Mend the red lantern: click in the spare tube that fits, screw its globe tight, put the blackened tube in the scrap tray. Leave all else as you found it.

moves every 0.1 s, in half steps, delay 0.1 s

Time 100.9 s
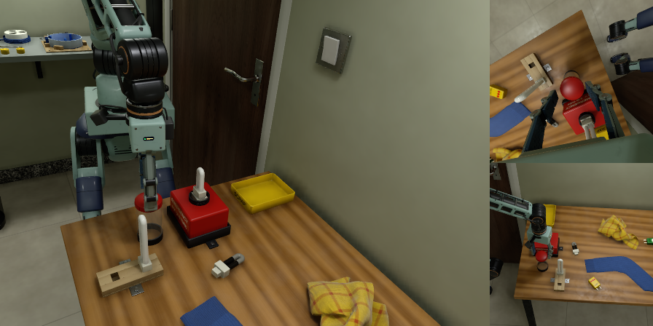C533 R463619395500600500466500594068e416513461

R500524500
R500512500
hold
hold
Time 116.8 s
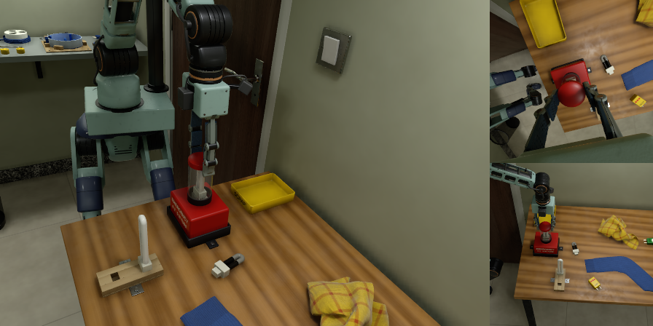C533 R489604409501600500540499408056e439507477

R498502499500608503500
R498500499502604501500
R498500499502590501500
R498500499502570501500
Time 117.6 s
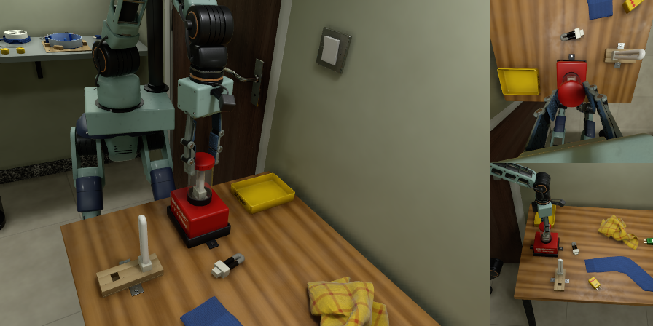C533 R489604409500600500434500425056e444508480

hold
hold
hold
R501500498500494500500
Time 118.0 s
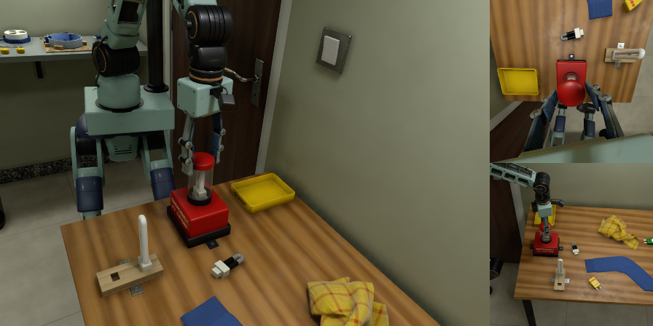C533 R489604409500600499433500425066e444508481

R500500500500470500500
R500500500502442501500
R500500500500420500500
R500500500501406498500
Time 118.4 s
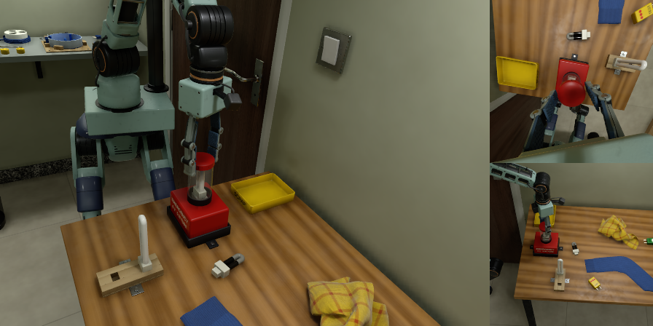C533 R489604409500600500452500412066e443508480

R500500500501400498500
R500500500500400500500
R500500500500398500500
R500500500500400500500
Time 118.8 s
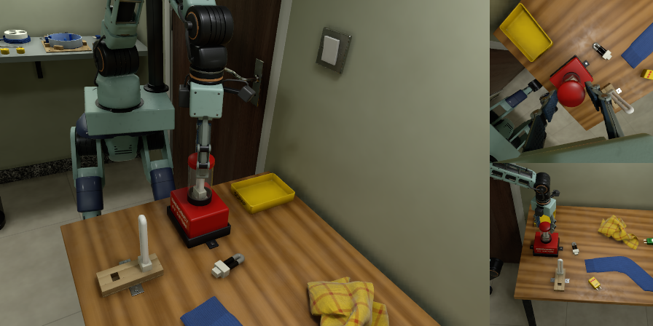C533 R489604409500600500523500403066e440508478

R498500499500400500500
R500500500503400500500
R500500500502398501500
R501500498500400500500
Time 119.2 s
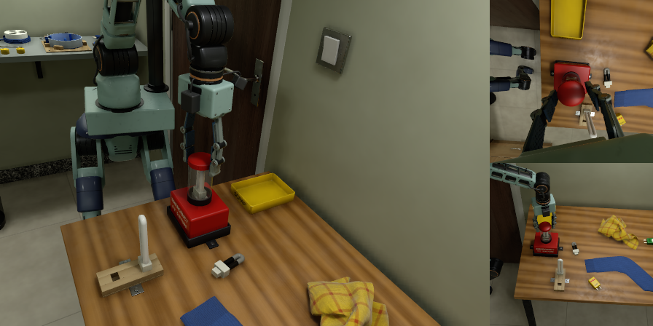C533 R489604409500600500584500446066e437508476

R500500500500398500500
R500500500501402498500e482502484
R500500500501400498500
R500500500500398500500
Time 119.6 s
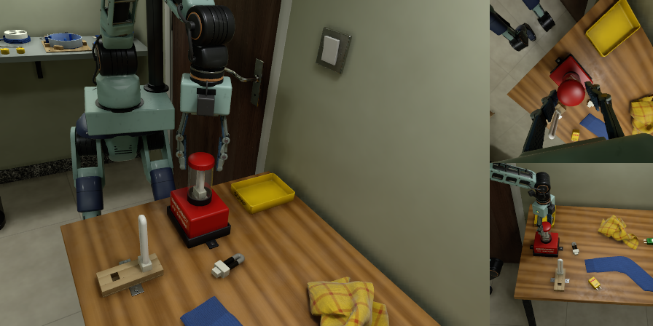C533 R489604409500600500598500519066e434508473

R502500501500400500500
R500500500502400501500
R498500499502400501500
R500502500500398500500
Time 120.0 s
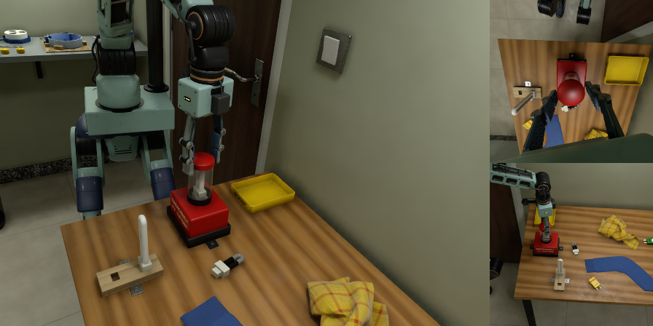C533 R489604409500600500558500582066e431509471

R500500500500400500500
R500500500500400500500
R500500500501400498500
R500500500503402500500
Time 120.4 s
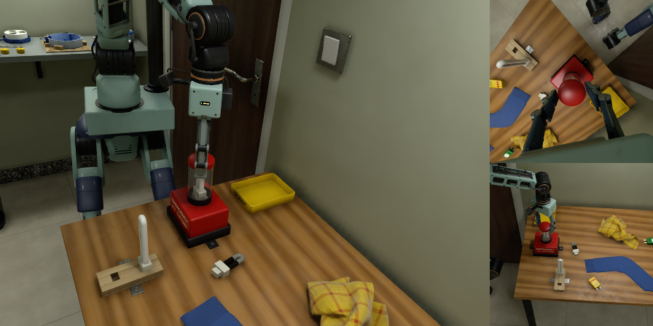C533 R489604409499600499485501599066e428509468

R500500500500416500500
R500500500500434500500
R500500500500464500500
hold
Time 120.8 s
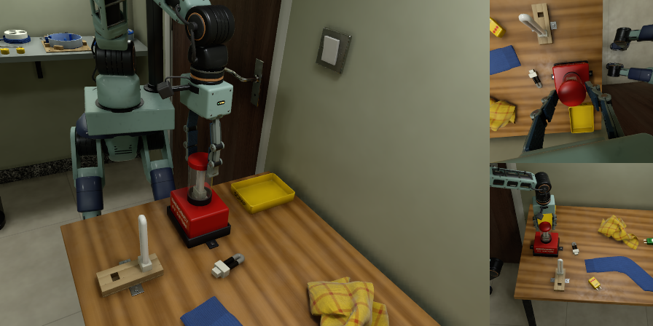C533 R489604409500600500430500571066e425510466

R500500500
hold
R500500500500500500482
R500500500
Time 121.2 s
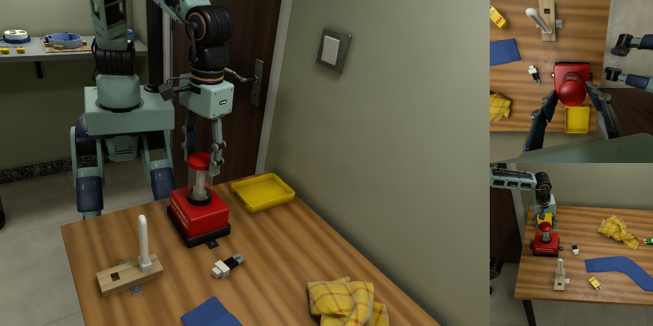C533 R489604409500600500426500567066e425510465

hold
hold
hold
hold
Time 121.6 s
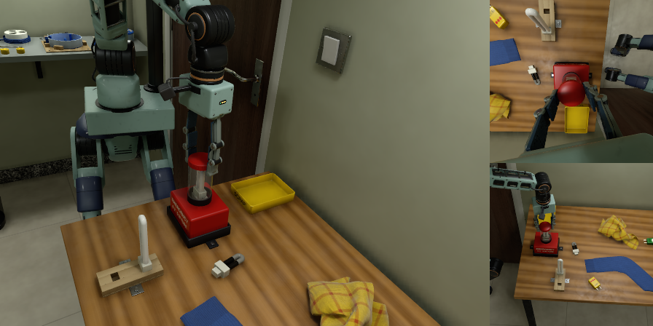C533 R489604409500600500426500567056e425510465

R501500498500508500500
R501500498500532500500
R501500498498560499500
R501500498498586499500e508496509
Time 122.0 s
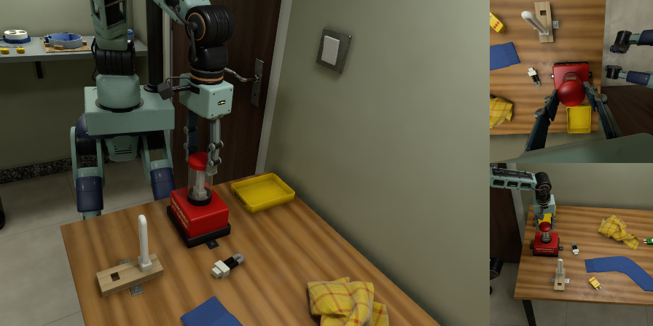C533 R489604409500600500433500574056e426510466

R501500498499600502500
R501500498499606502500
R501500498497606500500
R501500498497608500500
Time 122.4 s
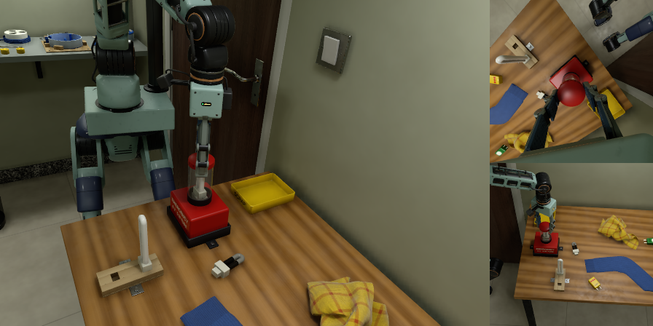C533 R489604409499600501498499600056e429509468

R501500498497608500500
R501500498497608500500
R501500498499606502500
R501500498497608503500
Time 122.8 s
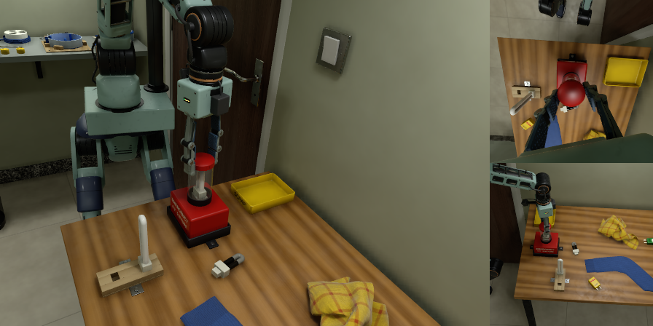C533 R489604409500600501571499571056e432509471

R501500498497606503500
R501500498497606503500
R501500498497606503500
R501500498499608504500
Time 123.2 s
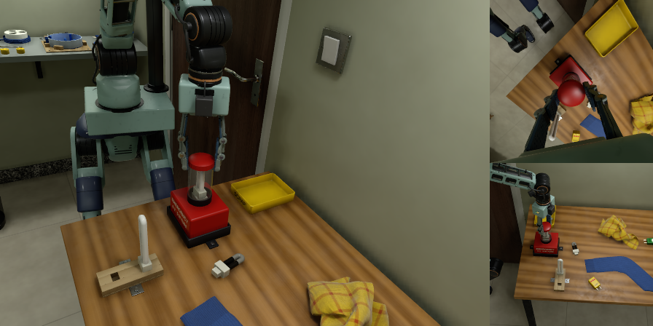C533 R489604409501600501600499499056e435508474

R501502498500608503500
R500502500500608503500
R500502500500606503500
R500502500500600503500
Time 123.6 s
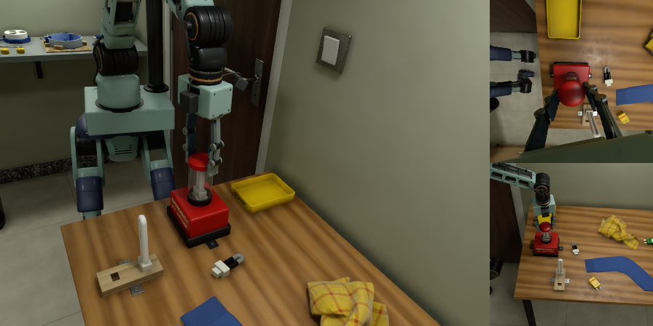C533 R489604409501600500568499427056e438508476

R500502500502588501500
R500502500502574501500
R500502500502564501500
R500502500502550501500
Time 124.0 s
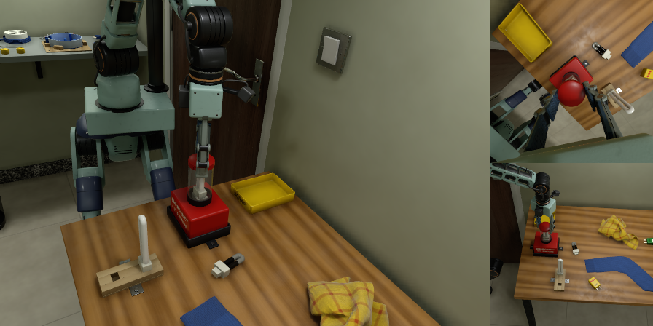C533 R489604409500600499507499400056e441508478

R500502500500540500500
R501500498500536500500
R500500497500530500500
R500500497500518500500
